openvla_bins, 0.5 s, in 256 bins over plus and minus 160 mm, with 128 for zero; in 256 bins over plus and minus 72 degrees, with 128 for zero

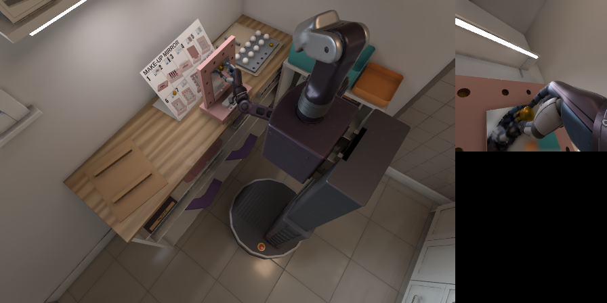R -22 -372 1052, -79 -53 29, 41 -82 -40, 16, tips 13 19 104, 13 59 105, 5 37 53, -8 34 49, -18 34 44. Base. Camera 1817, -4 -43 -90

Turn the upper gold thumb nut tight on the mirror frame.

129 127 129 183 165 107 53 128 128 128 128 128 128 128 128 131 128 128 130 127 128 129 128 128 128
